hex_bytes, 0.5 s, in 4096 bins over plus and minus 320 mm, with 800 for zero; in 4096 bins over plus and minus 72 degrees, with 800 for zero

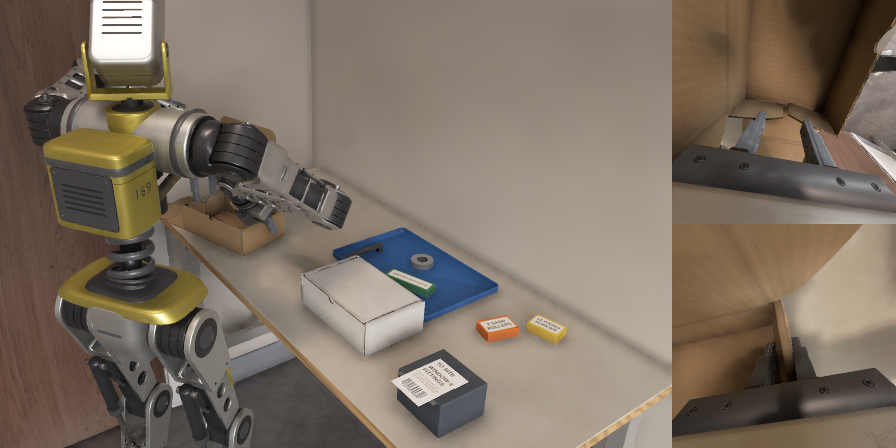R -172 827 1583, 35 84 43, 78 0 -62, 23. L -359 783 1700, 0 100 1, -65 1 -76, 48. Base. Camera 865, 0 46 89, 100 -1 0

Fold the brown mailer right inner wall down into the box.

7FD81981180582D801FFF8008008008008008008F6800800800
